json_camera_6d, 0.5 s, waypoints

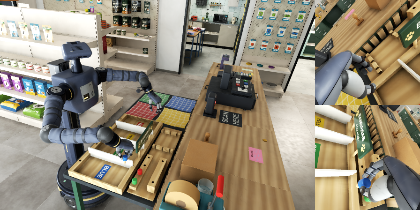R -175 272 1077, -5 88 48, 78 -26 57, 18, tips 15 30 124, 24 62 125, 6 64 125, -10 43 56, -22 42 51. L -22 42 1472, -6 87 49, -87 -29 41, 30, tips 15 -24 125, 24 -69 126, 6 -69 126, -10 -40 66, -21 -39 60. Base. Camera 929, 5 -87 -49
{"right": {"position": [-0.175, 0.272, 1.077], "rotation": [-0.622, -0.403, 0.671, 0.782, -0.263, 0.566], "gripper": 0.018, "thumb": [0.015, 0.030, 0.124], "index": [0.024, 0.062, 0.125], "middle": [0.006, 0.064, 0.125], "ring": [-0.010, 0.043, 0.056], "little": [-0.022, 0.042, 0.051]}, "left": {"position": [-0.022, 0.042, 1.472], "rotation": [-0.496, 0.398, -0.772, -0.866, -0.288, 0.408], "gripper": 0.030, "thumb": [0.015, -0.024, 0.125], "index": [0.024, -0.069, 0.126], "middle": [0.006, -0.069, 0.126], "ring": [-0.010, -0.040, 0.066], "little": [-0.021, -0.039, 0.060]}, "base": [0.000, 0.000, 0.000]}

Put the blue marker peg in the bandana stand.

{"right": {"position": [-0.365, 0.248, 1.117], "rotation": [-0.751, -0.344, 0.563, 0.659, -0.337, 0.673], "gripper": 0.003, "thumb": [0.016, 0.046, 0.119], "index": [0.022, 0.055, 0.123], "middle": [0.006, 0.055, 0.122], "ring": [-0.010, 0.043, 0.056], "little": [-0.021, 0.041, 0.051]}, "left": {"position": [-0.022, 0.042, 1.472], "rotation": [-0.496, 0.398, -0.772, -0.866, -0.287, 0.409], "gripper": 0.029, "thumb": [0.015, -0.025, 0.125], "index": [0.024, -0.068, 0.126], "middle": [0.006, -0.069, 0.126], "ring": [-0.010, -0.040, 0.066], "little": [-0.021, -0.040, 0.059]}, "base": [0.000, 0.000, 0.001]}
